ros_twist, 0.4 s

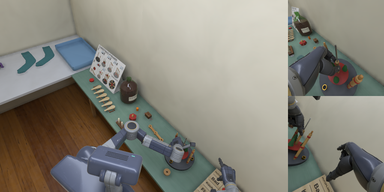R 549 -360 203, 50 28 -82, 72 39 57, 72, tips 15 -12 123, 16 105 124, 6 44 75, -10 40 66, -21 39 60. L 584 -109 157, 43 -34 -84, -63 -77 -2, 2, tips 15 -34 124, 16 -58 125, 6 -44 66, -10 -40 58, -21 -40 53. Base. Camera -125 -198 1304, 58 36 -73, 58 -81 6

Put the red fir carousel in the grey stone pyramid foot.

right_twist: {linear: {x: 0.000, y: 0.000, z: 0.000}, angular: {x: 0.00, y: 0.00, z: 0.00}}
right_gripper: {position: 0.072}
right_thumb: {thumb_x: 0.000, thumb_y: 0.000, thumb_z: 0.000}
right_index: {index_x: 0.000, index_y: 0.000, index_z: 0.000}
right_middle: {middle_x: 0.000, middle_y: 0.000, middle_z: 0.000}
right_ring: {ring_x: 0.000, ring_y: 0.000, ring_z: 0.000}
right_little: {little_x: 0.000, little_y: 0.000, little_z: 0.000}
left_twist: {linear: {x: 0.000, y: -0.001, z: -0.012}, angular: {x: 0.00, y: 0.00, z: 0.00}}
left_gripper: {position: 0.000}
left_thumb: {thumb_x: 0.000, thumb_y: 0.000, thumb_z: 0.000}
left_index: {index_x: 0.000, index_y: 0.000, index_z: 0.000}
left_middle: {middle_x: 0.000, middle_y: -0.003, middle_z: -0.005}
left_ring: {ring_x: 0.000, ring_y: 0.000, ring_z: 0.000}
left_little: {little_x: 0.000, little_y: -0.001, little_z: -0.003}
cmd_vel: {linear: {x: 0.000, y: 0.000}, angular: {z: 0.000}}
